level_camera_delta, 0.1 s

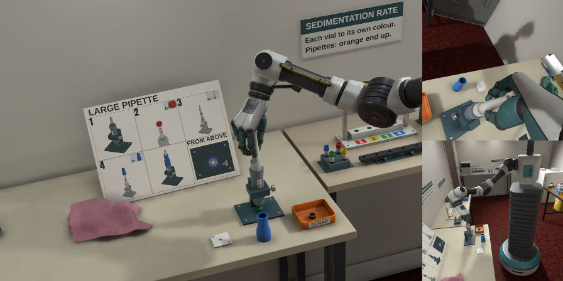R 31 901 1504, 1 100 0, -62 1 -78, 12, tips 14 33 124, 24 61 126, 6 60 125, -10 40 59, -21 40 54. Base. Camera 1910, -5 50 87, 100 10 0

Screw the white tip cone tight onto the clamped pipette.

R500500500500540500488t504524491i497488495m499489495r500501498l500501498 B500500500
